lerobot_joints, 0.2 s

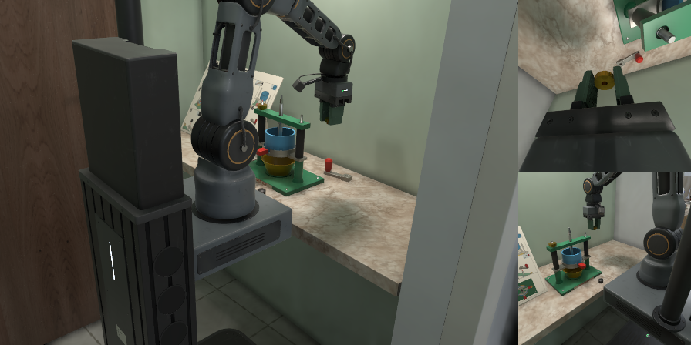R joints -2 4 117 0 59 14, 425 11 226, 0 0 -100, 20 98 0, 28. Torso joints 460. Base. Camera -517 -776 591, 60 69 -40, 76 -65 2
{"j1.pos": -1.8, "j2.pos": 3.8, "j3.pos": 116.8, "j4.pos": -0.1, "j5.pos": 59.4, "j6.pos": 13.6, "grip.pos": 30, "t1.pos": 459.6, "forward.pos": 0.0, "left.pos": 0.0, "turn_left.pos": 0.0}

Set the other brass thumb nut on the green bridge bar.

{"j1.pos": -8.2, "j2.pos": 0.6, "j3.pos": 117.0, "j4.pos": 0.4, "j5.pos": 62.4, "j6.pos": 12.3, "grip.pos": 0, "t1.pos": 459.6, "forward.pos": 0.0, "left.pos": 0.0, "turn_left.pos": 0.0}
